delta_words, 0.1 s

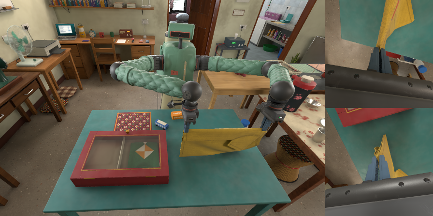R 134 555 520, 1 99 -11, -4 11 99, 5. L 532 554 539, 1 99 -12, -5 12 99, 3. Base. Camera 813, 2 63 78, 100 -3 0

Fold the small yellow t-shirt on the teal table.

R right 2 up 28 near 29 tipnear 3 open 1 L right 3 up 28 near 29 tipnear 2 close 3 B500500500
